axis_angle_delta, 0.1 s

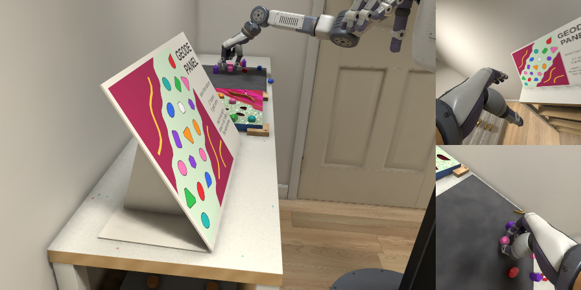R 251 -817 893, 3 -2 -100, 85 -53 3, 8, tips 15 30 124, 15 61 125, 7 44 69, -10 40 61, -21 40 55. L 382 21 1162, 34 0 -94, -94 -2 -34, 96, tips 15 12 123, 21 -106 124, 4 -106 125, -13 -107 122, -28 -104 102. Base. Camera 832 470 1257, -34 -82 -45, -93 37 2

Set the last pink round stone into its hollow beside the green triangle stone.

right position: 0.7 1.5 2.3; rotation: 0.00 0.00 -1.00 0.5; gripper: 0.0; thumb: 0.1 1.2 -0.3; index: 0.2 -1.1 -0.3; middle: 0.0 0.0 -0.3; ring: 0.0 0.0 -0.3; little: 0.0 0.0 -0.2
left position: 0.0 0.0 0.0
base: 0.0 0.0 0.0
